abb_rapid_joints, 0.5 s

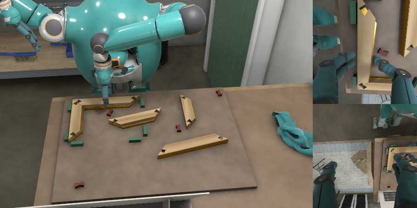R joints 57 134 2 115 -37 102 126, 291 -330 270, 0 0 -100, 0 100 0, 126, tips 0 -75 146, 12 74 147, -12 74 147. L joints 140 37 -92 116 -66 69 102, 329 -46 57, -1 -2 -100, 100 0 -1, 42, tips 0 30 146, 12 -29 147, -12 -30 147. Torso joints 405. Base. Camera 1339 38 950, -73 7 -68, 10 100 0
T_ROB_R: MoveAbsJ [56.6,134.0,1.9,115.3,-37.2,102.3,126.0], vmax, fine, tool0;
T_ROB_R: g_MoveTo 126.1;
T_ROB_R: Set_thumb [0.0,-74.9,145.6];
T_ROB_R: Set_index [11.5,73.6,146.7];
T_ROB_R: Set_middle [-11.5,73.6,146.7];
T_ROB_L: MoveAbsJ [140.2,37.5,-91.8,116.2,-66.4,69.2,101.7], vmax, fine, tool0;
T_ROB_L: g_MoveTo 42.4;
T_ROB_L: Set_thumb [0.0,30.0,145.8];
T_ROB_L: Set_index [11.5,-29.5,146.9];
T_ROB_L: Set_middle [-11.5,-29.5,147.0];
Set_torso [405.4];
Set_base [0.0,0.0,0.0];

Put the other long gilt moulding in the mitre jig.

T_ROB_R: MoveAbsJ [56.6,134.0,1.9,115.4,-37.2,102.3,126.0], vmax, fine, tool0;
T_ROB_L: MoveAbsJ [137.3,52.9,-92.6,116.0,-65.6,75.4,89.6], vmax, fine, tool0;
T_ROB_L: g_MoveTo 47.3;
T_ROB_L: Set_thumb [0.0,33.1,145.8];
T_ROB_L: Set_index [11.5,-31.7,146.9];
T_ROB_L: Set_middle [-11.5,-31.8,146.9];
Set_base [-0.1,0.1,0.0];
